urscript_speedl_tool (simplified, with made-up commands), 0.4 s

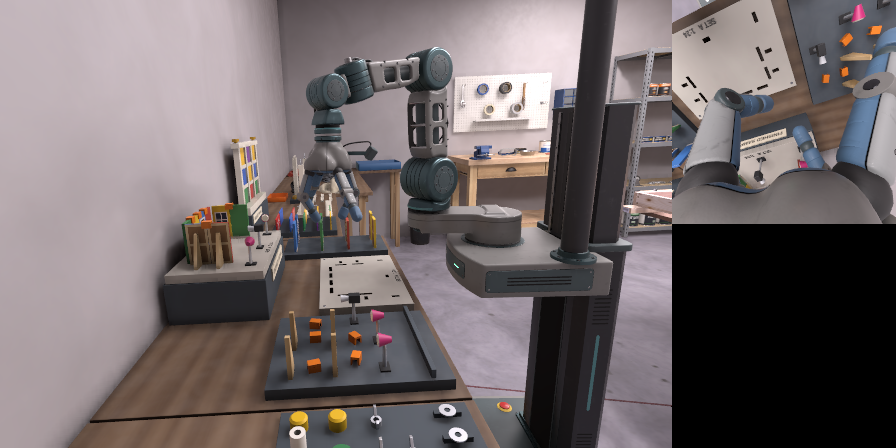R -23 187 842, -3 100 -3, -89 -4 -46, 44, tips 0 -32 157, 124 0 138, 0 31 157, -124 0 138. Base. Camera 402, -1 24 97, 100 5 0

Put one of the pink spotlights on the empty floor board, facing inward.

speedl(in_tool([0.287, 0.020, 0.101, 0.02, 0.08, 0.64]), a=5)
rq_move(184)
set_thumb([0.000, 0.000, 0.000])
set_index([0.000, 0.000, 0.000])
set_middle([0.000, 0.000, 0.000])
set_ring([0.000, 0.000, 0.000])
set_base([0.000, 0.000, 0.000])
